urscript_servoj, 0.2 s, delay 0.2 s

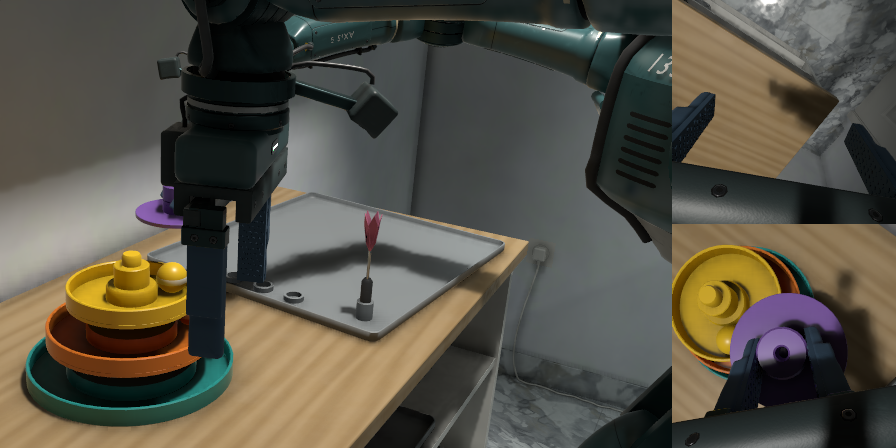R joints 101 23 -107 75 -87 52 20, 634 -66 191, 42 27 -87, 54 -84 0, 35. L joints -35 125 34 94 118 -83 22, 454 380 275, 0 0 -100, 0 100 0, 110. Torso joints 353. Base. Camera 332 883 511, 10 -94 -33, -99 -13 7
servoj([1.7636, 0.4016, -1.8744, 1.3042, -1.5141, 0.9124, 0.3522]) # right
rq_move(174) # right
servoj([-0.6078, 2.1804, 0.5979, 1.6371, 2.0545, -1.4467, 0.3894]) # left
rq_move(0) # left
set_torso([0.353])
set_base([0.000, 0.000, 0.0000])

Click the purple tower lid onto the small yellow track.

servoj([1.7199, 0.1420, -1.8172, 1.0376, -1.4789, 0.9475, 0.2910]) # right
rq_move(255) # right
set_base([0.000, 0.000, 0.0003])
